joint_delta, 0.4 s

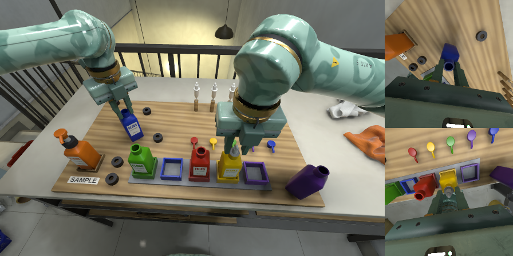R joints 98 29 -73 125 -133 131 49, 383 -91 163, 0 0 -100, -1 -100 0, 29. L joints 111 45 -95 102 130 -108 -45, 520 221 136, 0 0 -100, 70 -72 0, 24. Torso joints 236. Base. Head 2 50. Camera 188 3 465, 64 2 -77, 4 -100 0

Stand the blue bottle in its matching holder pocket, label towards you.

R535497515494518517492500 L513498500498515490504496 B500500500
